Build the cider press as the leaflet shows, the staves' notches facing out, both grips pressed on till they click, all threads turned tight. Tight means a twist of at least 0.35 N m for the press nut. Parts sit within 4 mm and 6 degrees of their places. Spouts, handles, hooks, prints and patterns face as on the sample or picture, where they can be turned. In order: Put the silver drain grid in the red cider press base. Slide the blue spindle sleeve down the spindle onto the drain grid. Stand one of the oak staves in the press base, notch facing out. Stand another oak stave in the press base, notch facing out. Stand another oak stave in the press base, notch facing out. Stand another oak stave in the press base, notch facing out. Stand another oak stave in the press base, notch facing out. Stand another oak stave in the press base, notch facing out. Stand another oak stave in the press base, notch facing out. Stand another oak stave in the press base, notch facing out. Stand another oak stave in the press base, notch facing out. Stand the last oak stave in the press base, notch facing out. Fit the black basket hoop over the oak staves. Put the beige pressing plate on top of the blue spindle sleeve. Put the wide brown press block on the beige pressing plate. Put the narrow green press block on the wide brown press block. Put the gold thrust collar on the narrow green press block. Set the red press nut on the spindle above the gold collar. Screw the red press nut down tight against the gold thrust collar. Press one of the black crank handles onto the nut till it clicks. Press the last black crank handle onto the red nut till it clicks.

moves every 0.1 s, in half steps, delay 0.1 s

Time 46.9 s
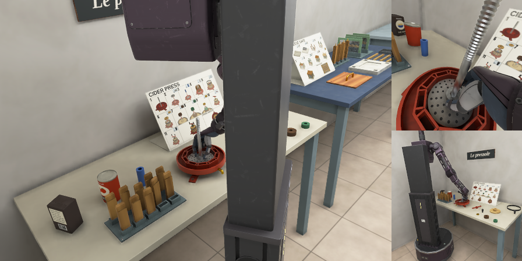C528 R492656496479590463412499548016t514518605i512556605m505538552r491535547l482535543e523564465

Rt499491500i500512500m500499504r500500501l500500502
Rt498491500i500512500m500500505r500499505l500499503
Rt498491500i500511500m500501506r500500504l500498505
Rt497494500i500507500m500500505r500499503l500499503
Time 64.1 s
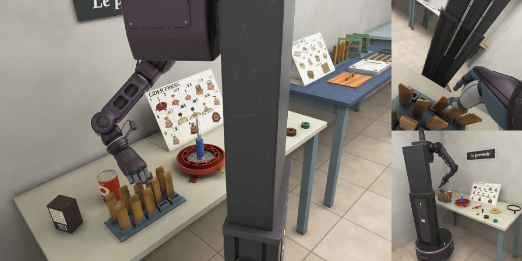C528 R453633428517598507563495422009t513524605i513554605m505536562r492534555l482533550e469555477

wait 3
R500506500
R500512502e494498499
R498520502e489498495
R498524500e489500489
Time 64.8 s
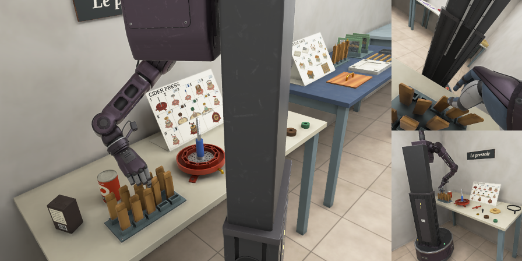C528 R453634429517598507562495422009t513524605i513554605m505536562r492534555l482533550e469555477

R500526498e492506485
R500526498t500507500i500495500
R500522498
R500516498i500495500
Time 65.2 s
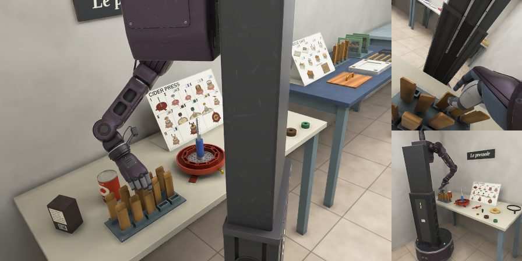C528 R453639429517598507563495422007t513525605i513554605m505536562r492534555l482533550e467556474

Rt500506500i501495500
Rt500505500i501495500
R500500498t500506500i501495500
Rt500504498i500496498
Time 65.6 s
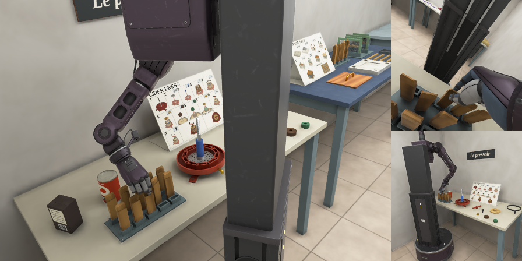C528 R453641429517598507563495422000t513532605i514548606m505536562r492534555l482533550e467557473

Rt500505498i500495498m500500498r500500498l501500499
Rm500500497l500500498
Rr500500497
R500496498i501495498m500500497l500500498
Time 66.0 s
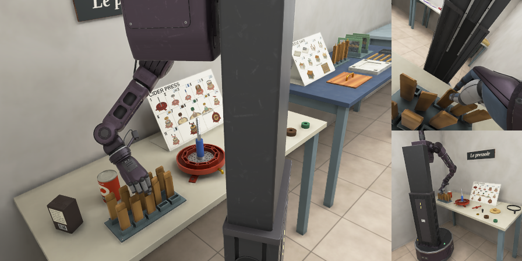C528 R453641429517598507563495422000t513533605i513548606m505536561r492534554l482533549e467557473

R500488498
R504472499500498502500t501505498r500501498
R508452499500496500500
R516430500500492500500e498464547
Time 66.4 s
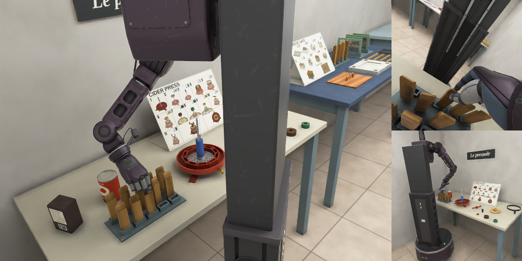C528 R453639429516598508563496422000t513533605i514548605m505536558r492534552l482533547e467556475

R524412501500488500500e489448556
R530398500500484500500e481436557
R534392500500484498500e476430551
R537394503500482498500e476428545
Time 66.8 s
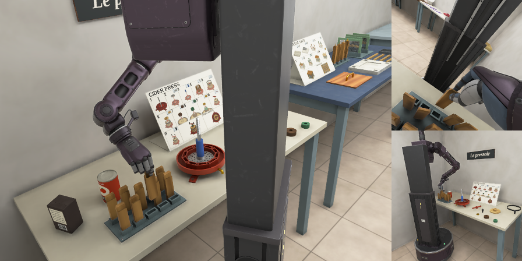C528 R457622430515599509569496428000t513533605i514547605m505536558r492535551l482533547e466546485

R539402509500482498500e477428539
R543422521500480498500e492440535
R549448538500478498500e512452535
R556478559502476498500e523456535
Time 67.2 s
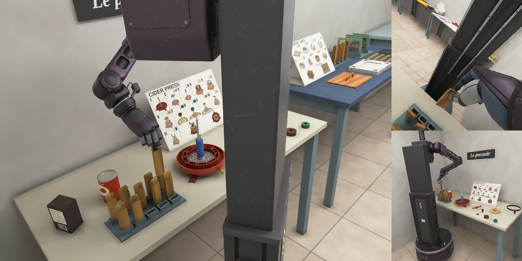C528 R465603432513599510577496437000t513533605i514547605m505536558r492535551l482533547e462532494

R562502577502476498500e535462538
R565516584500474498500e551474536
R568522588500474500500e563478534
R568522588500472500500
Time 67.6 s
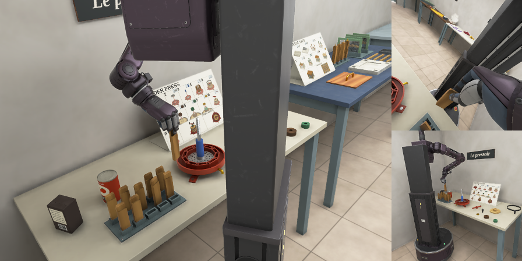C528 R476601447512598513587496451000t513533605i514547605m505536558r492535551l482533547e470525501

R566522588502472500500
R566520588502472500500
R566520588502474500500
R566520588502474500500
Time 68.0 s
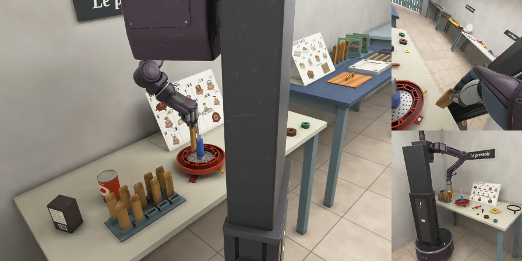C528 R490606465509599515595496468000t513533605i514547605m505536558r492535551l482533547e483521507

R568522590502474500500
R563522587500472500500e569484507
R557524581500472500500e565492502
R545528571502470500500e550502498
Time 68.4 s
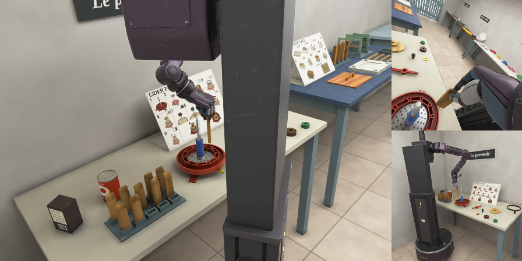C528 R503611484506599516599496486000t513533605i514547605m505536558r492535551l482533547e497516510

R529532557502466500500e526514495
R511538543502462500500
R496542533502460500500
R491542525500464500500
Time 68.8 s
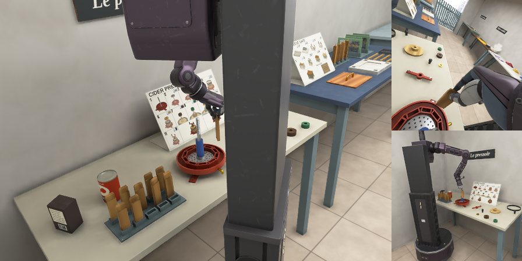C528 R509617496503598517599496509000t513533605i514547605m505536558r492535551l482533547e503518509

R488540520500468500500e487532490
R492534513500474500500e495526491
R495526509502482500500
R496520502
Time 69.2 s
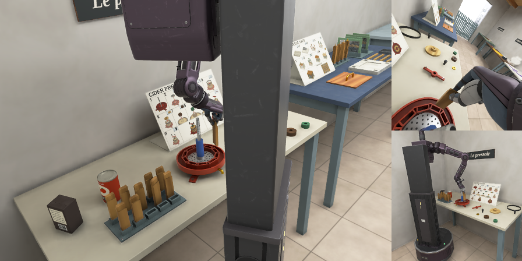C528 R507625501499598517595495532000t513533605i514547605m505536558r492535551l482533547e499525507

R498514500500496500500
R498508498
R500504498
R500502498
